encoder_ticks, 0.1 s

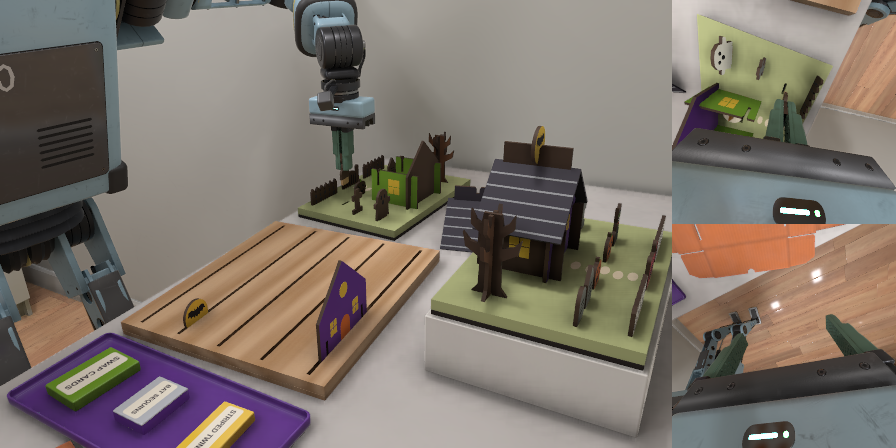R joints 68 102 -48 119 -81 90 -160, 310 -507 1057, 0 0 -100, 0 -100 0, 110. L joints 67 92 -72 123 79 -71 -46, 312 452 899, 0 0 -100, -98 -19 0, 4. Torso joints 476. Base. Camera 1026 -334 1235, -63 67 -40, 74 67 -5
2822,3211,1503,3402,1121,3067,223,110,2812,3097,1227,3449,2946,1243,1523,4,476,0,0,2048

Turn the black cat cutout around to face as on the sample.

2822,3212,1503,3402,1121,3067,223,110,2793,3084,1214,3435,2925,1267,1471,0,476,0,0,2048
